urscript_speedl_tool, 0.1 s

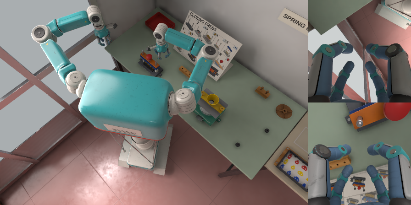R -11 1079 801, 1 100 0, 38 -1 92, 40, tips 0 -27 122, 26 0 122, 0 26 123, -26 0 122. L -365 984 850, 0 100 0, 85 0 -52, 32, tips 0 23 123, 23 0 123, 0 -22 123, -23 0 123. Base. Camera 1258, -5 92 39, 100 6 0

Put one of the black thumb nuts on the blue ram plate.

speedl(in_tool([-0.229, 0.026, -0.006, -0.03, 0.04, -0.12]), a=5) # right
rq_move(195) # right
set_thumb([0.000, 0.058, -0.021]) # right
set_index([-0.076, 0.000, -0.028]) # right
set_middle([0.000, -0.083, -0.023]) # right
set_ring([0.074, 0.000, -0.028]) # right
speedl(in_tool([0.000, 0.000, 0.000, 0.00, 0.00, 0.00]), a=5) # left
rq_move(192) # left
set_thumb([0.000, 0.000, 0.000]) # left
set_index([0.000, 0.000, 0.000]) # left
set_middle([0.000, 0.000, 0.000]) # left
set_ring([0.000, 0.000, 0.000]) # left
set_base([0.000, 0.000, 0.00])
